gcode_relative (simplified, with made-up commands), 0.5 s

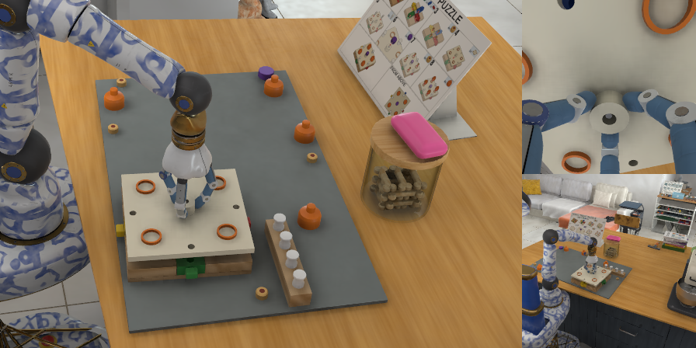R 341 -185 92, -1 -1 -100, 54 -84 1, 29, tips 0 -22 146, 19 12 146, -19 13 146. Base. Camera 17 -1304 1152, 30 71 -64, 94 -32 9

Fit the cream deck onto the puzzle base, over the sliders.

G91 G1 X-0.3 Y0.0 Z-12.9 A0.0 B0.0 C0.0 S14.1
